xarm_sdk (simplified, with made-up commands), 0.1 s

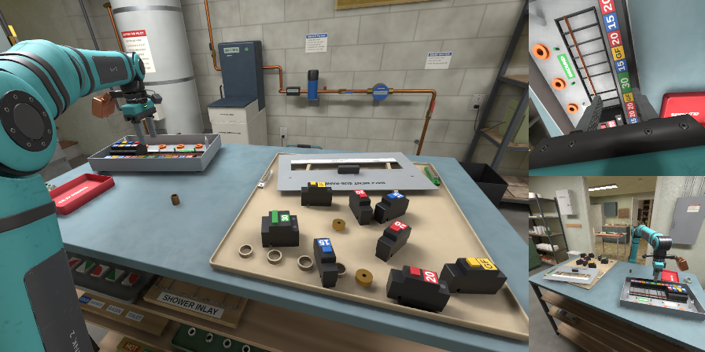R 546 553 1000, 0 0 -100, -85 -52 0, 53. Base. Camera 191 -280 1268, 66 57 -49, 63 -78 -6
arm.set_servo_cartesian([546.3, 552.9, 1000.0, 179.9, 0.1, -58.5])
arm.set_gripper_position(409)
base.move(0.0, 0.0, 0.0)

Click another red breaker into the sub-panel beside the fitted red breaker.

arm.set_servo_cartesian([550.8, 486.3, 999.6, 179.8, 0.1, -60.5])
base.move(-0.1, -0.1, 0.0)
